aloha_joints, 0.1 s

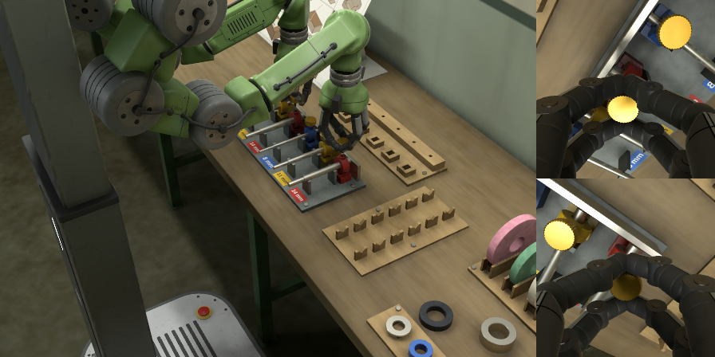R joints -6 -44 86 64 129 136 -172, 406 -166 109, 0 0 -100, 59 -81 0, 0, tips 19 -4 146, 18 6 146, -18 6 146, -18 -5 146. L joints -28 -16 50 83 106 163 168, 404 28 107, 0 0 -100, -83 -56 0, 0, tips 19 4 146, 18 -7 146, -18 -7 145, -18 4 145. Torso joints 793. Base. Camera -245 -1126 1001, 34 68 -65, 88 -48 -4
[-0.482, -0.278, 0.877, 1.456, 1.857, 2.852, 2.928, 0.00, 0.019, 0.004, 0.146, 0.018, -0.007, 0.146, -0.018, -0.007, 0.145, -0.018, 0.004, 0.145, -0.097, -0.761, 1.504, 1.120, 2.251, 2.376, -2.995, 0.00, 0.019, -0.004, 0.146, 0.018, 0.006, 0.146, -0.018, 0.006, 0.146, -0.018, -0.005, 0.146, 0.793, 0.000, 0.000, 0.000]

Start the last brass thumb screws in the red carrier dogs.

[-0.484, -0.269, 0.843, 1.478, 1.871, 2.837, 2.943, 0.00, 0.018, -0.014, 0.136, 0.018, 0.020, 0.131, -0.018, 0.016, 0.132, -0.018, -0.019, 0.131, -0.096, -0.760, 1.491, 1.125, 2.259, 2.365, -2.988, 0.00, 0.019, 0.013, 0.136, 0.018, -0.019, 0.131, -0.018, -0.019, 0.131, -0.018, 0.020, 0.131, 0.793, 0.000, 0.000, 0.000]
